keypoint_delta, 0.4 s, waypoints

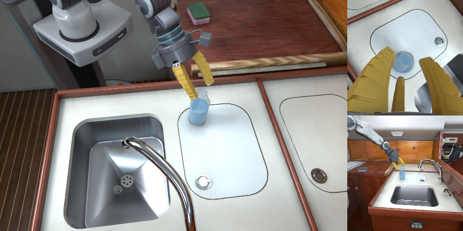R 68 505 397, 46 79 -41, -28 -31 -91, 52. Camera 1526, 1 85 53, 100 -1 0

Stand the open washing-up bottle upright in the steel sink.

R506511494489487463511512538
